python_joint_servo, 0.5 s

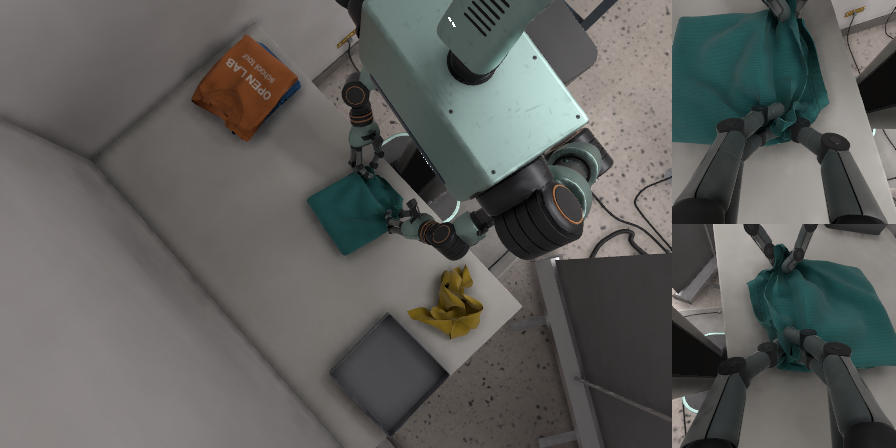R joints -52 -6 107 55 -56 -41, 140 -54 38, 24 70 -67, 96 -7 28, 0, tips 0 -4 144, 12 7 147, -12 12 145. L joints -51 -4 114 37 -59 -30, 151 86 34, 17 -55 -82, -97 6 -24, 0, tips 0 5 146, 12 -8 148, -12 -7 143. Torso joints 870. Base. Camera 377 129 1322, -6 -9 -99, -84 55 0
right.servo_j([-0.914, -0.103, 1.874, 0.955, -0.969, -0.720])
right.gripper.move(0.000)
right.move_thumb(0.000, -0.004, 0.144)
right.move_index(0.012, 0.007, 0.147)
right.move_middle(-0.012, 0.012, 0.145)
left.servo_j([-0.897, -0.078, 1.990, 0.651, -1.032, -0.531])
left.gripper.move(0.000)
left.move_thumb(0.000, 0.005, 0.146)
left.move_index(0.012, -0.008, 0.148)
left.move_middle(-0.012, -0.007, 0.143)
torso.move(0.870)
base.move(0.000, 0.000, 0.000)

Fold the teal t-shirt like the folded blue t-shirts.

right.servo_j([-0.915, -0.103, 1.874, 0.956, -0.968, -0.721])
right.move_thumb(0.000, 0.022, 0.127)
right.move_index(0.012, -0.017, 0.134)
right.move_middle(-0.012, -0.005, 0.137)
left.servo_j([-0.907, -0.081, 1.990, 0.653, -1.024, -0.540])
left.gripper.move(0.022)
left.move_thumb(0.000, 0.025, 0.145)
left.move_index(0.012, -0.024, 0.146)
left.move_middle(-0.012, -0.025, 0.147)
